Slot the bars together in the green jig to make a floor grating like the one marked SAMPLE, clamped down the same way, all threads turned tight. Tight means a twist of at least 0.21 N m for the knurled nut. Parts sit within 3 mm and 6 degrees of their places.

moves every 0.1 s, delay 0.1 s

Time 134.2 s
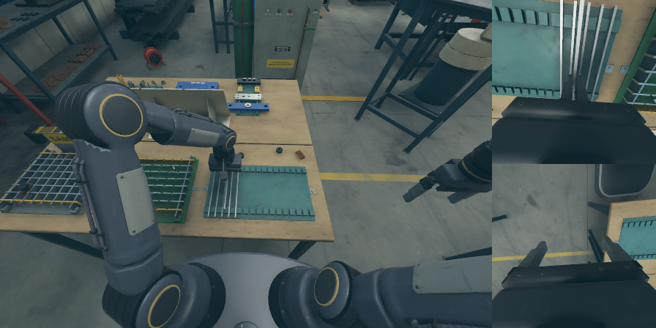C553 R624618311500600500400500502110e579533252 L475659352500600500400500502005e441545306

L445499501
L445499501
L445499501
L444499501
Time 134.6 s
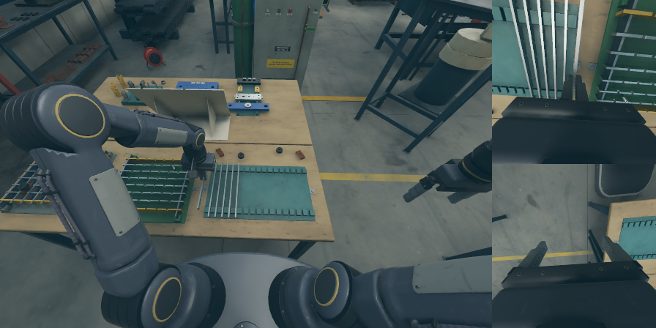C553 R624618311500600500400500502110e579533252 L451659353500600500400500502005e429545302

L446499501
L446499501e476504491
L445499501
L446499501
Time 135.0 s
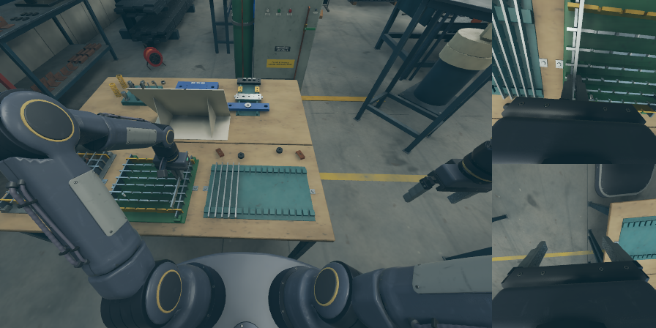C553 R624618311500600500400500502110e579533252 L431659353500600500400500502005e421546298

L445499501
L445499501
L445499501
L447499501
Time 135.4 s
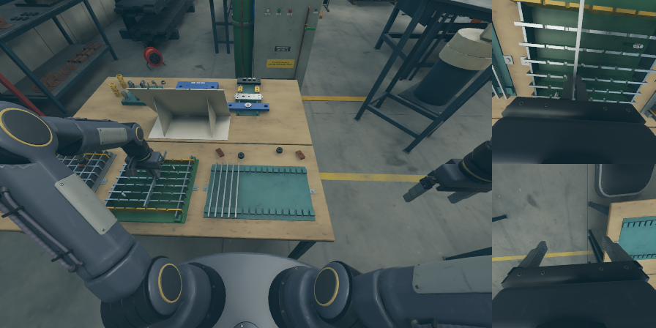C553 R624618311500600500400500502110e580533252 L404659354500600500400500502005e411549296

L447499501
L450503501
L454507501
L469513500
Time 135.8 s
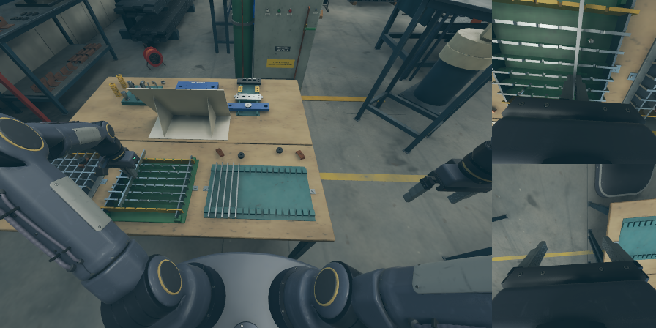C553 R624618311500600500400500502110e580533252 L382660355500600500400500502005e404555297

L483516500
L494511499
L498502499
hold
